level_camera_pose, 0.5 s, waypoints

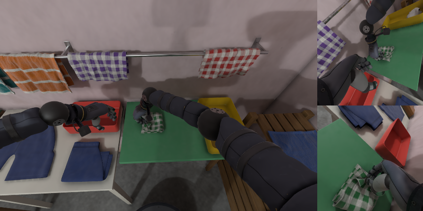R -72 680 451, 32 94 12, -95 32 -2, 0, tips 16 46 121, 21 60 125, 4 57 124, -13 53 121, -27 55 110. L -220 526 342, 5 100 7, -60 9 -79, 43, tips 15 -18 124, 21 -76 125, 3 -76 126, -12 -77 121, -27 -78 110. Base. Head 0 50. Camera 1528, 0 77 64, 100 0 0
R482670363532594512405532498000t500500500i500500500m500500500r500500500l500500500 L445631335505600507440509421043t500500500i500500500m500500500r500500500l500500500 B500500500 E500500

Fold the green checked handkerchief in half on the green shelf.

R479670363522597511403522497017t499484504i500504500m500507501r500511500l500510499 L445631335505600507440509421044i500501500m500501500r500501500l500501500 E501500
